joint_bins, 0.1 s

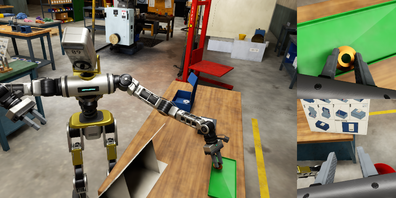R joints 122 78 -99 114 129 -62 -30, 416 -209 337, 32 70 -64, 91 -42 0, 40. L joints 45 50 -10 42 44 -62 -4, 546 648 45, 48 23 -85, 43 -90 0, 29. Torso joints 448. Base. Camera 1277 14 887, -85 25 -47, 26 96 4

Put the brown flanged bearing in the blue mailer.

128 128 128 128 128 128 128 92 109 139 137 159 134 115 142 0 128 128 128 128
